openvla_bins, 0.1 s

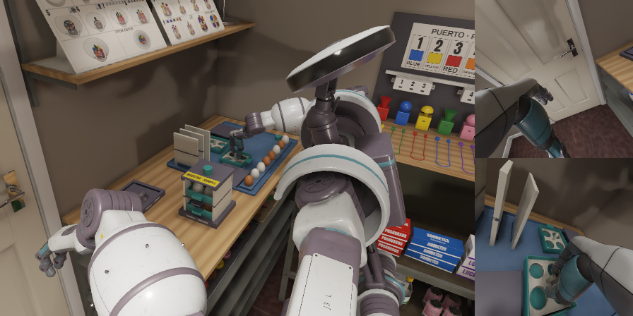R -6 -24 1778, -5 83 55, -47 -51 72, 15, tips 22 33 153, 24 82 155, 9 55 85. L -338 253 769, -6 86 51, 96 20 -22, 119, tips 22 14 152, 30 -130 154, 6 -130 154. Base. Camera 931, 5 -86 -51

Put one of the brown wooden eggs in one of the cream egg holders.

128 128 128 128 128 128 29 128 128 128 128 128 128 128 128 128 128 128 128 128 128 128 255 128 128 128 128 128 128 128 128 128 128 128 128
